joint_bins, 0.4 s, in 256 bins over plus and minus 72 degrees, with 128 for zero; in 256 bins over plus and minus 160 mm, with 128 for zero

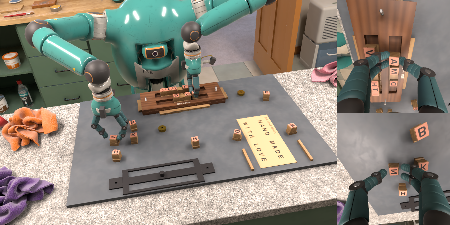R joints 128 61 -100 84 111 -79 -33, 580 -195 914, -1 0 -100, 20 98 0, 30, tips 0 -24 145, 12 24 147, -12 23 147. L joints 136 65 -100 124 -74 72 81, 410 116 918, 3 1 -100, 100 -1 3, 17, tips 0 18 145, 12 -16 146, -12 -16 146. Torso joints 392. Base. Camera 1439 -65 1605, -80 6 -60, 14 99 -9

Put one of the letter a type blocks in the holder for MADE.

127 128 128 128 127 129 128 62 128 128 128 128 128 128 128 128 128 127 125 128 124 131 129 126 5 128 128 128 128 128 128 128 128 128 128 128 128 128
